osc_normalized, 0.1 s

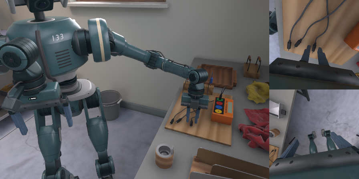R 416 28 260, 0 0 -100, 0 -100 0, 110. L 273 570 37, 15 -8 -99, 53 85 1, 25. Base. Camera 846 190 598, -84 17 -52, 23 97 -4

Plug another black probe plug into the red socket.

[0.000, 0.000, 0.000, 0.000, 0.000, 0.000, -1.00, 0.000, -0.001, -0.020, 0.000, 0.000, 0.000, 0.54, 0.000, 0.000, 0.000]
